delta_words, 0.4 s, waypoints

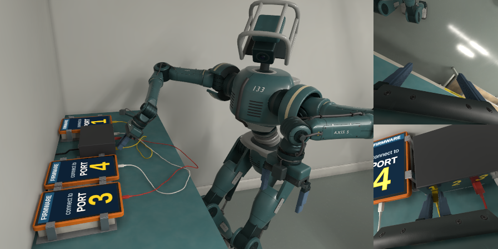R -276 610 1101, -61 77 -19, -29 1 96, 15. L 291 503 646, 0 100 0, 58 0 -81, 110. Base. Camera 666, 2 41 91, 100 -4 0

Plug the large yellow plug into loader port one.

R right 1 away 1 tipaway 0 open 14 L right 0 B500500500
